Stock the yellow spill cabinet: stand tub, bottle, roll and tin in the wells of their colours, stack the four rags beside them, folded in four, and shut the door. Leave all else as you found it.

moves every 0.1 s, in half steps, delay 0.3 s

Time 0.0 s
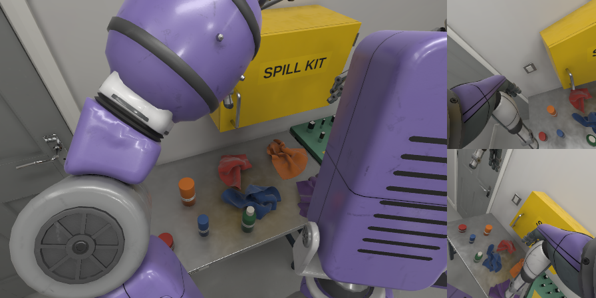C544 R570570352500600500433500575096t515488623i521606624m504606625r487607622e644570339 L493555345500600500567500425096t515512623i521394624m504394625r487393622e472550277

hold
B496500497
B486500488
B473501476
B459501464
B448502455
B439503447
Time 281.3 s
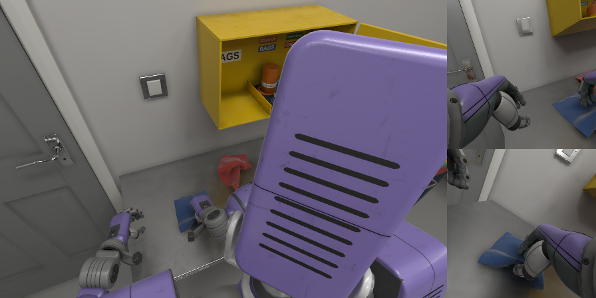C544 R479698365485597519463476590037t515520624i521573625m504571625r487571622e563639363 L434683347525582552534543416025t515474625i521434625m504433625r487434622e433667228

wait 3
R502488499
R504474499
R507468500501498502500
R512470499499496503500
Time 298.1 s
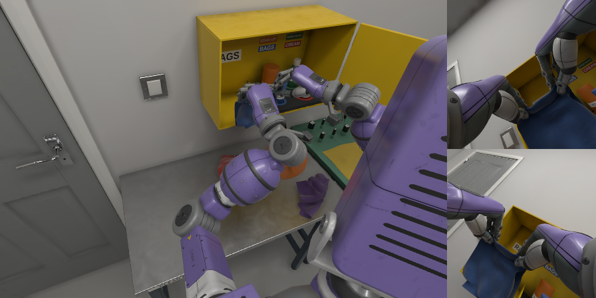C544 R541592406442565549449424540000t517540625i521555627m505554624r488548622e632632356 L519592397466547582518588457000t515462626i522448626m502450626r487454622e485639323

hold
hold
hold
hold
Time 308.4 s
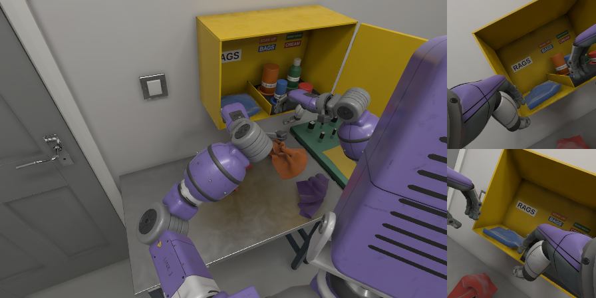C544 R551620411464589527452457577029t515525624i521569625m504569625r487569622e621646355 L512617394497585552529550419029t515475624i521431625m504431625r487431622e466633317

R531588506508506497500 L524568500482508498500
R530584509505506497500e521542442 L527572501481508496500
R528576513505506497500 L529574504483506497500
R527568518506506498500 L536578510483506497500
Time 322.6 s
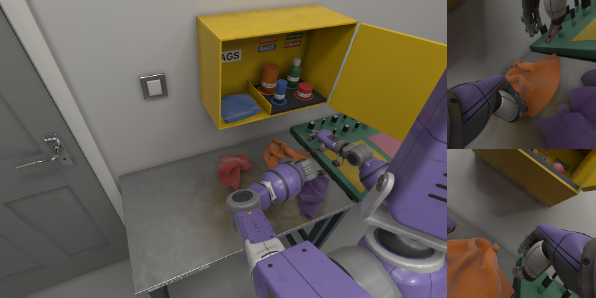C544 R601681443475584548461446575030t515524624i521569625m504569625r487570622e659669338 L571703413501600506518506402000t514454622i521450625m506453624r487453622e517646338

L459506465493506500500
L455506462496508501500e442498479
L453506459497510499500e437496475
L450506459497510499500
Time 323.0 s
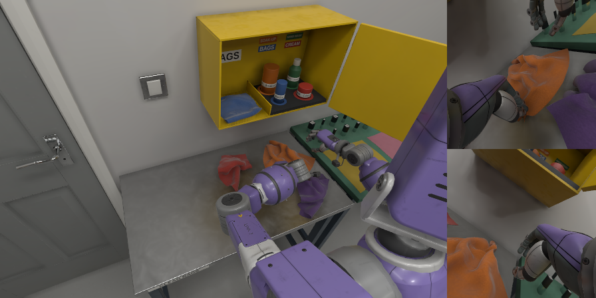C544 R601681443475584548461446575030t515524624i521569625m504569625r487570622e659669338 L564703407502600502515501401000t514454622i521450625m506453624r487453622e508646335

L455506458497510499500
L455506455498508501500
L459506453498508501500
L462506451
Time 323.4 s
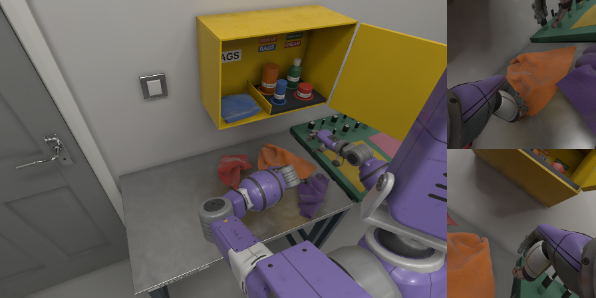C544 R601681443475584548461446575030t515524624i521569625m504569625r487570622e659669338 L555703400503600501508501400000t514454622i521450625m506453624r487453622e495646329

L465506449e454496464
L468506445
L469506444
L471506442497502499500
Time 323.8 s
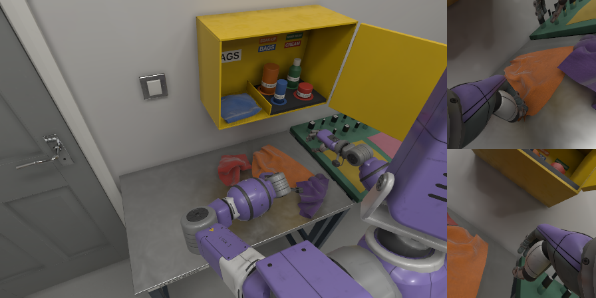C544 R601681443475584548461446575030t515524624i521569625m504569625r487570622e659669338 L548703390502600501505501400000t515454622i521450625m506453624r487453622e486646322

L472506444
L473506446
L483506463
L492504484
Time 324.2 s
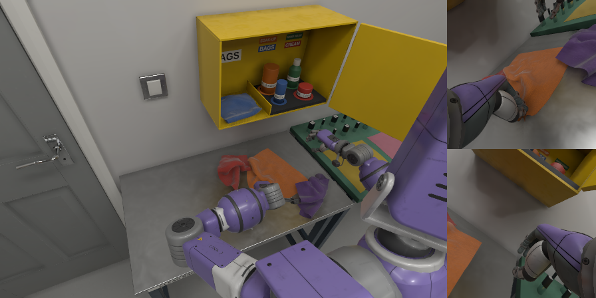C544 R601681443475584548461446575030t515524624i521569625m504569625r487570622e659669338 L542703380503600501504501400000t515454622i521450625m506453624r487453622e478646314

hold
hold
hold
L499506498
L498506501 B499501500
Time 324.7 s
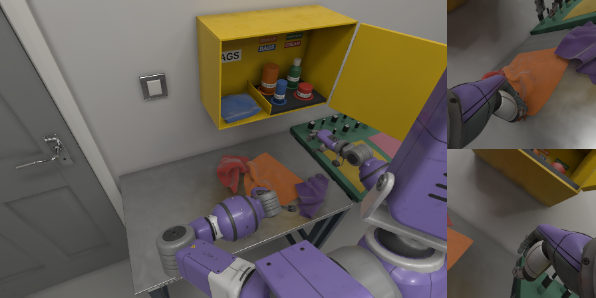C544 R601681443475584548461446575030t515524624i521569625m504569625r487570622e659669338 L540703375503600500504500400000t515454622i521450625m506453624r487453622e475646310

L501506504 B498502500
L502506506 B497503500
L501506509 B496503500
L502506511 B495504500
L503506512 B494505500
L503506515 B494506500
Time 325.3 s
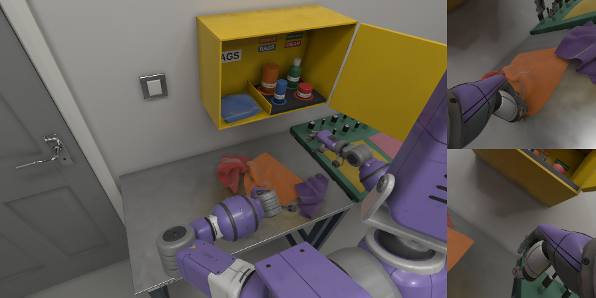C544 R601681442475584548461446575030t515524624i521569625m504569625r487570622e658669337 L540703375503600500504500400000t514454622i521450625m506453624r487453622e475646310

L504506517e510496515 B493506500
L505506518e511496517 B492507501
L507506522e512498518 B490507501
L506506523 B490508500
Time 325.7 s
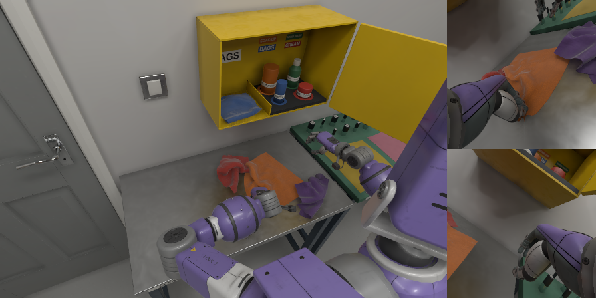C544 R600681439476584548461446575030t515524624i521569625m504569625r487570622e657669334 L540703375503600500504500400000t514454622i521450625m506453624r487453622e476645309

L507506524 B489509500
L508506526 B489510500
L509506528 B488510501
L509506528 B488510500
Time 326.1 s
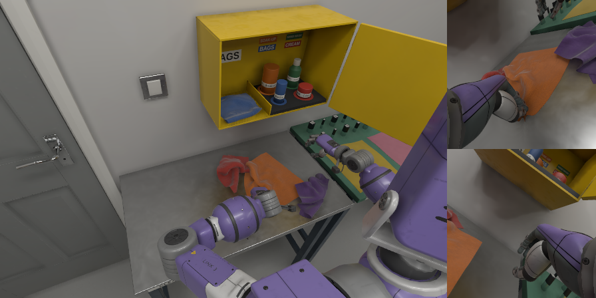C544 R598681434475584548461446575030t515524624i521569625m504569625r487570622e656669330 L540703375503600500504500400000t515454622i521450625m506453624r487453622e477645308

L511506531 B487510500
L510506532 B487511500
L510506532 B487511501
L510506532 B487512501
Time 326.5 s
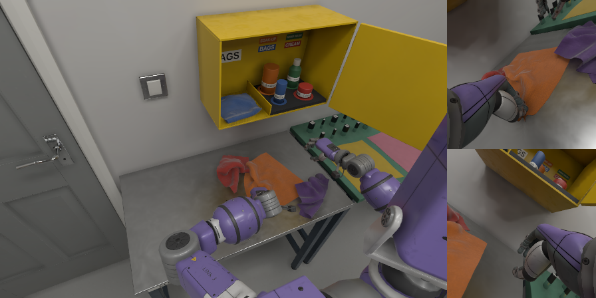C544 R596681428475584548461446574030t515524624i521569625m504569625r487570622e654669323 L540703375503600500504500400000t514454622i521450625m506453624r487453622e479645305

L511506534 B486512500
L510506532 B486512500
L511506534 B486511500
L511506534 B486511501
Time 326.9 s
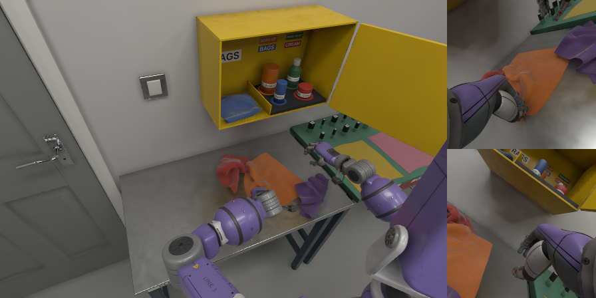C544 R593681421475584548461446574030t515524624i521569625m504569625r487570622e651669316 L540703375503600500504500400000t515454622i521450625m506453624r487453622e481645302

L511506534e523492520 B486511501
L511506531 B486511500
L510506529 B487511500
L510506529 B488511500
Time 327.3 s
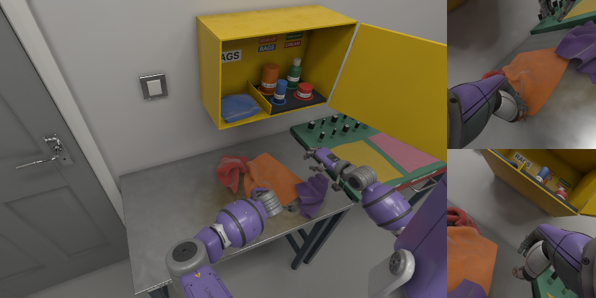C544 R591681414475584548461446574030t515524624i521569625m504569625r487570622e649669309 L540703375503600500504500400000t514454622i521450625m506453624r487453622e484644299

L510506529 B488511501
L507506529 B488510500
L506506527 B488509500
L507506524 B489509500
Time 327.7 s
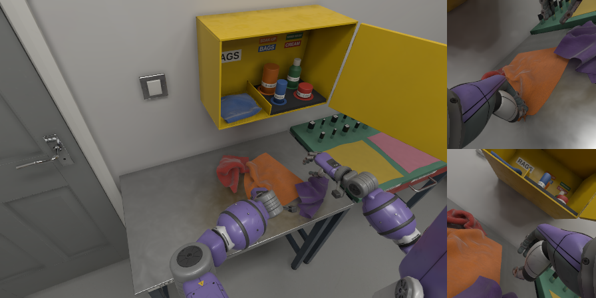C544 R589681408475584548461446574030t515524624i521569625m504569625r487570622e647669304 L540703374503600500504500400000t515454622i521450625m506453624r487453622e486643297

L507506524 B490508501
L507506522 B491508501
L506506520 B492507500
L505506518 B492507500
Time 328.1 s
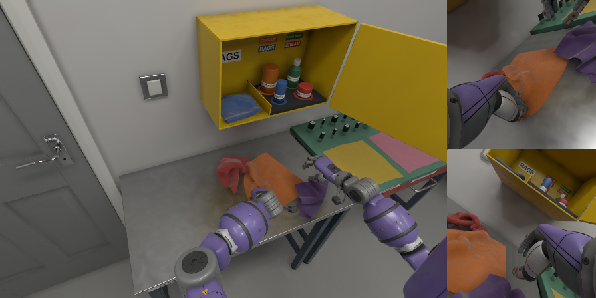C544 R587681402475584548461446574030t515524624i521569625m504569625r487570622e645669297 L540703374503600500504500400000t515454622i521450625m506453624r487453622e490642293

L504506517 B493506500
L504506514 B494505500
L502506511 B495504500
L501506509 B496503500
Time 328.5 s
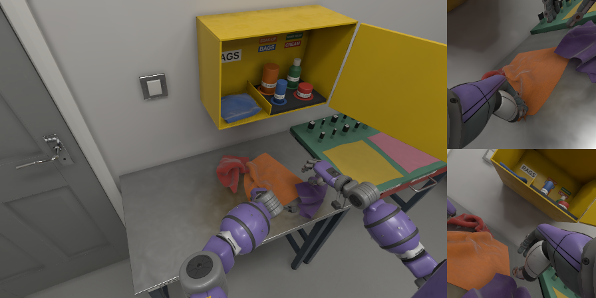C544 R586681397475584548461446574030t515524624i521569625m504569625r487570622e644669293 L540703374503600500505500400000t515454622i521450625m506453624r487453622e493641291

L502506506
B498501500
L501506502
hold
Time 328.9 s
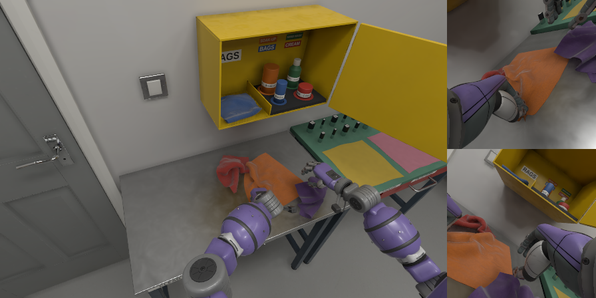C544 R585681395475584548461446574030t515524624i521569625m504569625r487570622e643669291 L540703374503600500505500400000t515454622i521450625m506453624r487453622e494641290

hold
hold
L483500490
L467500476
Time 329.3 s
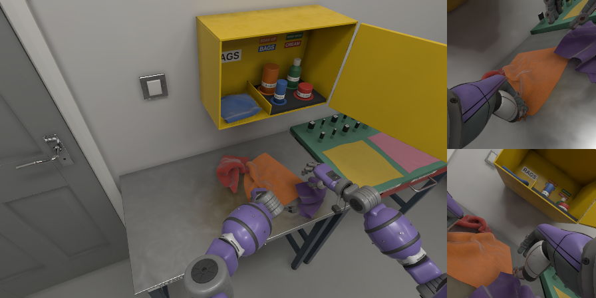C544 R585681394475584548461446574030t515524624i521569625m504569625r487570622e643669291 L540703374503600500505500400000t514454622i521450625m506453624r487453622e495641290

L454502468
L457502469
L460502469
L462502468
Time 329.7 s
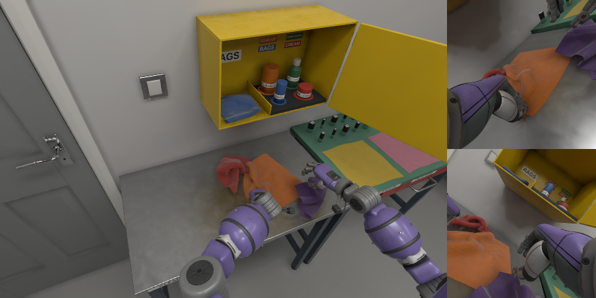C544 R585681395475584548461446574030t515524624i521569625m504569625r487570622e643669291 L536702371502600500505500400000t515454622i521450625m506453624r487453622e488642287

L460502466500498500500e455498472
L461502464500496500500e456498474
L464502464500494500500
L467502462498492501500
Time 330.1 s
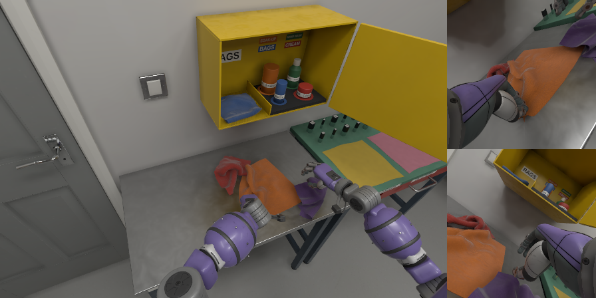C544 R585681395475584548461446574030t515524624i521569625m504569625r487570622e643669291 L528702365503600501505500400000t515454622i521450625m506453624r487453622e478642281

L466502460498492501500
L466502460499490498500
L466502460499490498500
L466502460500492500500
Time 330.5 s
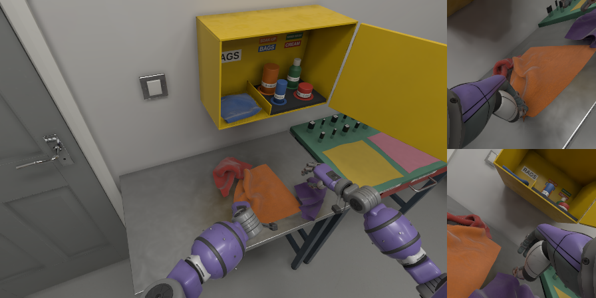C544 R585681395475584548461446574030t515524624i521569625m504569625r487570622e643669291 L520702357502600501509501400000t515454622i521450625m506453624r487453622e470643275

L468502459498492501500
L470502462498492501500e474494472
L482502476
hold
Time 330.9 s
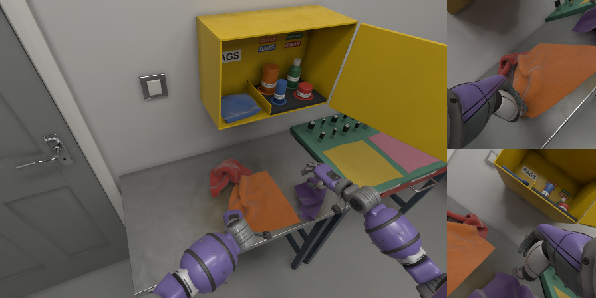C544 R585681395475584548461446574030t515524624i521569625m504569625r487570622e643669291 L513702349503600501515501401000t515454622i521450625m506453624r487453622e464644268

hold
L500502500
hold
hold
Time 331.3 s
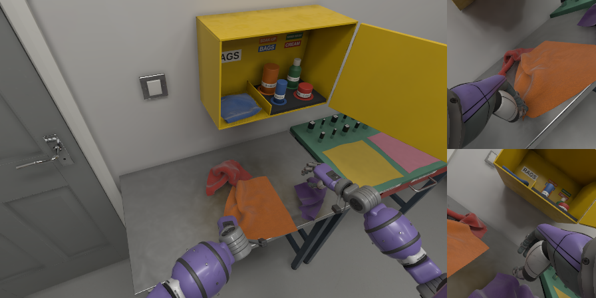C544 R585681395475584548461446574030t515524624i521569625m504569625r487570622e643669291 L510703345502600501518500402000t515454622i521450625m506453624r487453622e462643266

L501502487
L499502474
L499502467
L498502465
L499502467
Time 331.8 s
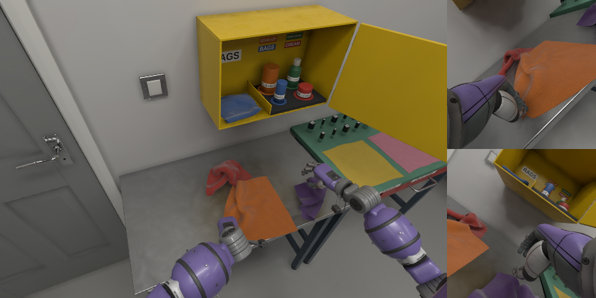C544 R585681395475584548461446574030t515524624i521569625m504569625r487570622e643669291 L510703343502600501518500402000t515454622i521450625m506453624r487453622e461643264

L499502469
L499502481
hold
hold
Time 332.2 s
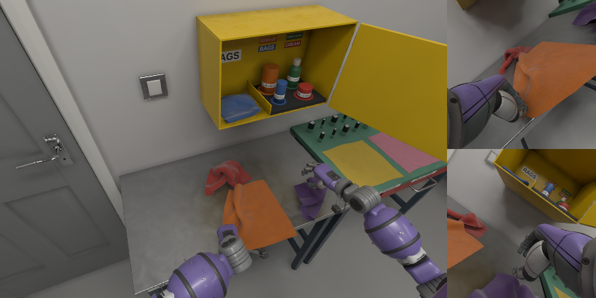C544 R585681395475584548461446574030t515524624i521569625m504569625r487570622e643669291 L510703336502600501518500402000t515454622i521450625m506453624r487453622e458644260

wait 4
R498500487 L500490500
R498500472 L499478498
R497502459501500502500 L501470497504498499500
R497502456501500504500 L501474494507498500500
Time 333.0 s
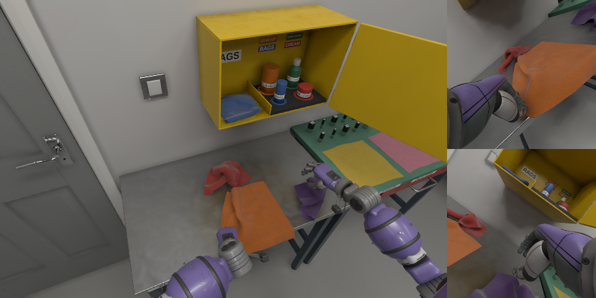C544 R585681395475584548461446574030t515524624i521569625m504569625r487570622e643669290 L510703335502600501518500402000t515454622i521450625m506453624r487453622e457644259

R496502469 L501484494507498500500e492492496
Le494492499
Lt505468480i497522488m499507495r500496500
Lt504475485i498517491m498505497
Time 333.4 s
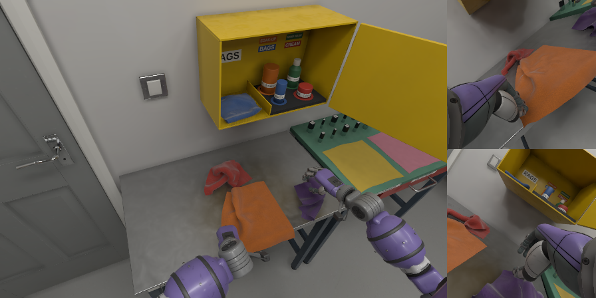C544 R584681387474583548462445574030t515524624i521569625m504569625r487570622e645672283 L510697334502600504519503402000t515454622i521450625m506453624r487453622e456642258

Lt503483490i499512494m499502498
Lt502493495i500507497m501500500
Lt501502500i500502500m500498502
L503502501t500506501i498498501m500497502
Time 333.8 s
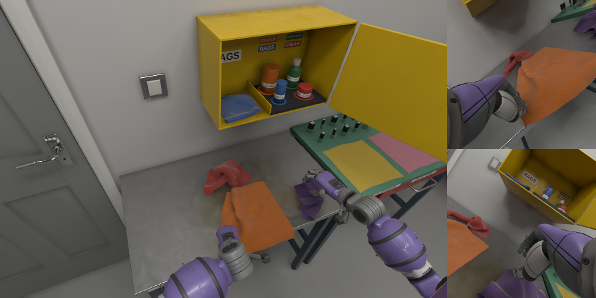C544 R584681386474584548462445574030t515524624i521569625m504569625r487570622e644672283 L510697334502600505520504402000t513452621i521450625m502453624r487450622e456642258

hold
Lt500504501
Lt500502500i501499500
hold
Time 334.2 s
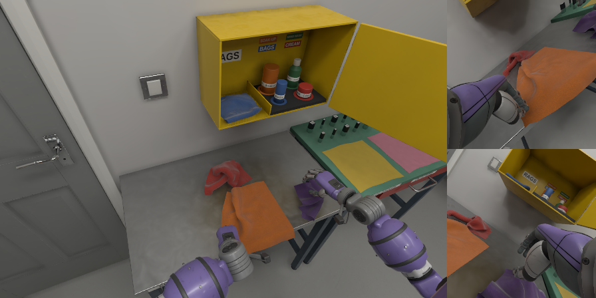C544 R584681386474584548462445574030t515524624i521569625m504569625r487570622e644672283 L510697334502600505520504402000t513455621i523450626m503451625r487449622e456642258

R497504485501498504500t500498500i500503500m500503500r500503500 L499496496504500499500t501503500i502496501m499498500r500498500
R493508457501498509500 L501490487513498501500t501511501i501486503m500491501r500491500
R488512428502498513500i500502500m500502500 L505486479523496502500t501519502i502478503m500486500r500482500
R484512415504498517500 L509486474530494502500t501520501i501477502m500484500r501484500
R481516411505498518500 L510490472534494501500t501513501i500483500m501486499r501491499
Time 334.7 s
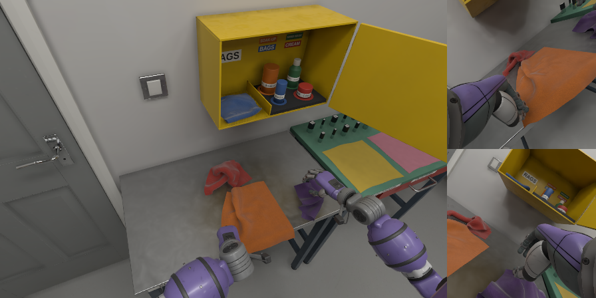C544 R583681384472583548462444574032t515523624i521571625m504571625r487571622e645672280 L510697334502600507520506402000t512459621i523452625m502448626r487448622e455643257

R482520413504498517500 L510494472534494501500i498491499r500493500
R483524417502498513500 L510500469534494501500t501501501i498498499m501496500
R484528422501498509500 L512504468533492502500i498501498e508534461
R481534426 L513510465533492502500r500499500e510536462
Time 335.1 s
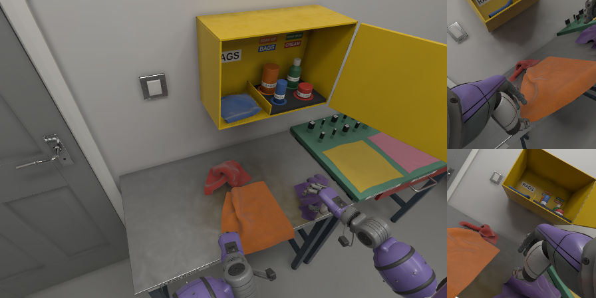C544 R580683369463578550467439572035t514522624i521572625m504572625r487573622e645675266 L511694330501597525523524406033t513478623i524429628m502432626r488432622e454646251

R483538427 L514514464533494502500e515538461
R481540429 L516516463534494501500t501499501e518540459
R483540427 L516516463534494501500e523538463
R486530444 L514512471526496502500
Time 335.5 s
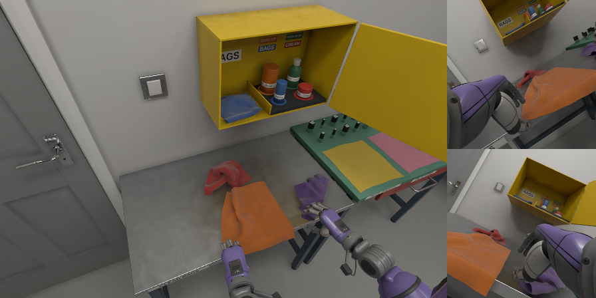C544 R576690351457575551471436571035t514522624i521572625m504572625r487573622e642676245 L514695323498587549527548416037t514480624i521428626m503428626r487427622e456655240

R493516471 L507508486513498501500t500499500
hold
L498502501
hold
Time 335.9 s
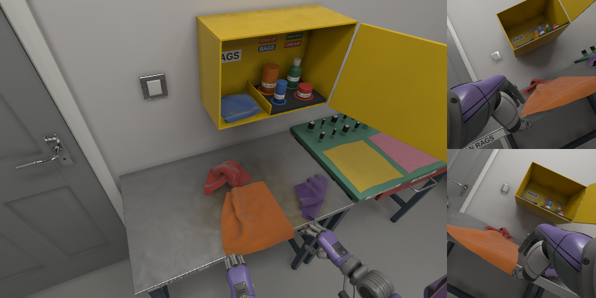C544 R573697338457575551471436571035t514522624i521572625m504572625r487573622e640674234 L517696317496575566529564429036t515479625i521428625m503428626r487428622e460661234

hold
R496512508504502499500t501497500i500503500m500503500r500503500 L495504511502498503500
R490526517511506498500t501491500i500509500m500508500r500508500 L491508518502494506500
R486532522512508497500t500487500i500512500m500512500r500512500 L490510524503494508500
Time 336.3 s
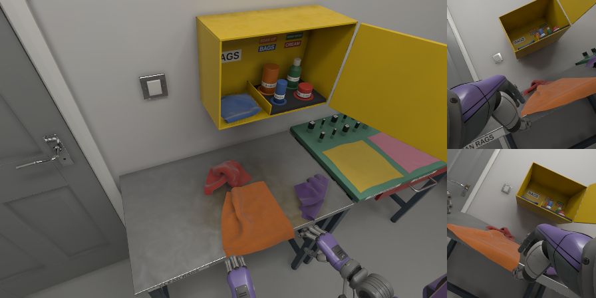C544 R573697338457575550471436571035t514522624i521572625m504572625r487573622e640674234 L516697317495575566530564429036t515478625i521428626m503428626r487428622e460661234

R486530522512508497500 L490512524503494508500
R490528521509506496500 L488512522503494508500
R490526521508506497500 L488512522501494509500
R490520521506504498500 L490510521501496509500
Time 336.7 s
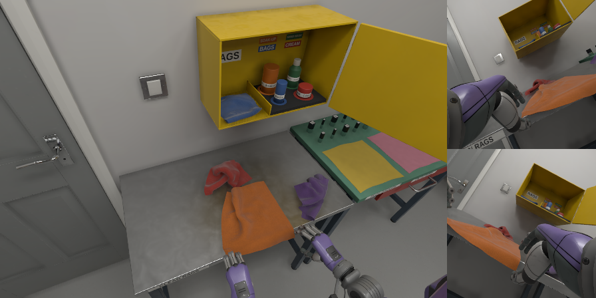C544 R570702342461572558473431567057t515511624i521583625m504583625r487584622e633678234 L514699321489573567529567432036t515478625i521428626m503428626r487428622e462663237

R489518519504504499500 L490510521502496506500
R490514521 L493512519502496503500e508502516
R490512521 L494512516502496503500
R491506523 L493512514501498504500
